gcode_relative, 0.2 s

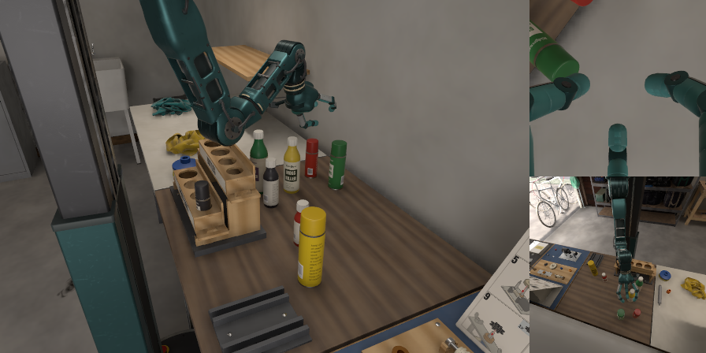R 515 240 271, 72 41 -56, 51 25 83, 55, tips 0 -36 152, 31 18 152, -31 18 152. Base. Camera 61 -741 619, 24 85 -47, 96 -28 -1

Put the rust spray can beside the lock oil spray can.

G91 G1 X2.3 Y5.6 Z-8.0 A-4.5 B-0.8 C7.5 S63.5
M100 (thumb) 0.0 -3.9 0.0
M100 (index) 3.8 2.1 0.1
M100 (middle) -4.6 2.4 0.1
